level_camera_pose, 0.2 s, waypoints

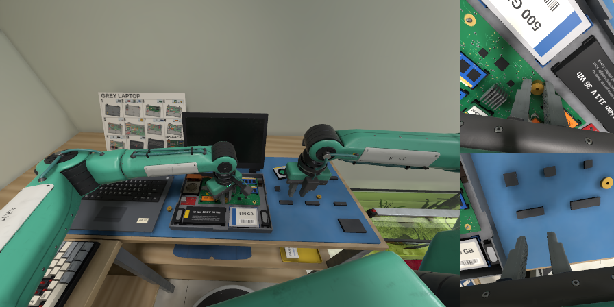R 219 435 295, 0 100 0, 100 0 -3, 27. L -18 502 315, 0 100 0, -81 0 -58, 17. Base. Camera 1335, 0 66 75, 100 0 0
R555609324500600500600500497027 L495626329500600500419500442017 B500500500

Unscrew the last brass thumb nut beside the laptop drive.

L496626329500600500458500409000
